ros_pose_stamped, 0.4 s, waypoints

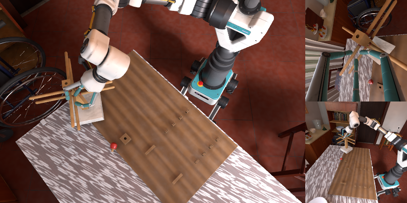R 758 -409 285, 43 -51 -75, -55 51 -66, 27, tips 0 -20 199, 17 10 199, -17 10 199. Base. Camera 875 24 1083, -31 -19 -93, -53 85 0
pose: {position: {x: 0.7583, y: -0.4087, z: 0.2855}, orientation: {x: -0.361, y: 0.862, z: -0.340, w: 0.107}}
gripper: {position: 0.0269}
thumb: {thumb_x: 0.0000, thumb_y: -0.0202, thumb_z: 0.1989}
index: {index_x: 0.0171, index_y: 0.0099, index_z: 0.1993}
middle: {middle_x: -0.0170, middle_y: 0.0098, middle_z: 0.1991}
base: {forward: 0.0000, left: 0.0000, turn_left: 0.000}

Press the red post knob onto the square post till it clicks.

pose: {position: {x: 0.7385, y: -0.3462, z: 0.2858}, orientation: {x: -0.425, y: 0.847, z: -0.268, w: 0.172}}
gripper: {position: 0.0433}
thumb: {thumb_x: 0.0000, thumb_y: -0.0284, thumb_z: 0.1989}
index: {index_x: 0.0245, index_y: 0.0136, index_z: 0.1993}
middle: {middle_x: -0.0243, middle_y: 0.0144, middle_z: 0.1991}
base: {forward: 0.0002, left: -0.0002, turn_left: 0.000}
